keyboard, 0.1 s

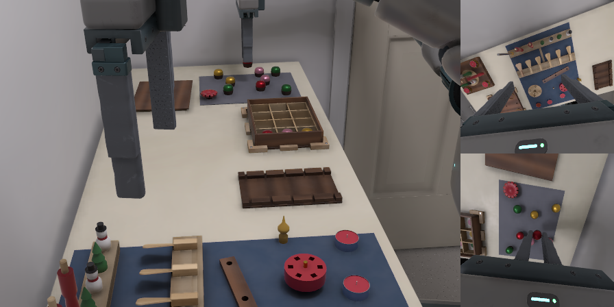R 33 485 1431, 0 100 0, -6 0 100, 25. L -88 260 493, 0 100 0, 12 0 99, 128. Base. Camera 563, -1 48 88, 100 3 0

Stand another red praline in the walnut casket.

R> d8 s21 x1
